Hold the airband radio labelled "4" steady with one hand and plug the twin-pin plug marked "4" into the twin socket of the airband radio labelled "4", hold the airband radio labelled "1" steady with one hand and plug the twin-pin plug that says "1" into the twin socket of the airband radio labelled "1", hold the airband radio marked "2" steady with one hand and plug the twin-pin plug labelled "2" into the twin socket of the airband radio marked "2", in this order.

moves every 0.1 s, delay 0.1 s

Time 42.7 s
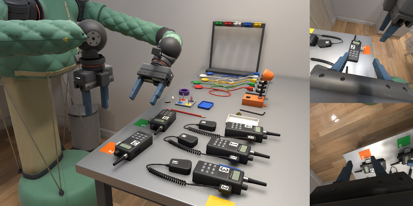C522 R457579427500600500556500583055e336519390 L489577443458564436417500556072e514550605

hold
hold
hold
hold
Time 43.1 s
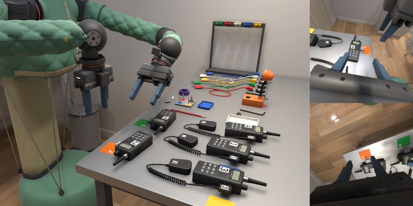C522 R457579428500600500556500583055e336519390 L489577443457564436417500556072e514550605

R499498501
done
